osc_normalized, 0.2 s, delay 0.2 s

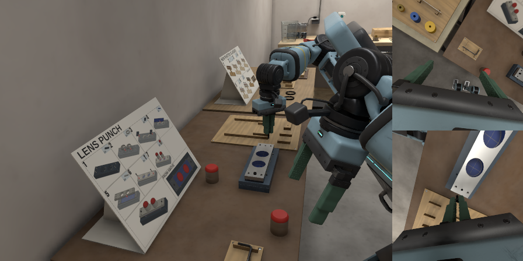R 391 -330 99, -1 -1 -100, 94 35 -1, 8. L 450 256 245, 34 -1 -94, -1 -100 1, 110. Base. Camera 606 680 556, 5 -91 -40, -100 -2 -7

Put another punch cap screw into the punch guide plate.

[0.003, 0.005, -0.008, 0.004, -0.001, 0.007, 1.00, 0.000, 0.000, 0.000, 0.000, 0.000, 0.000, -1.00, 0.000, 0.000, 0.000]
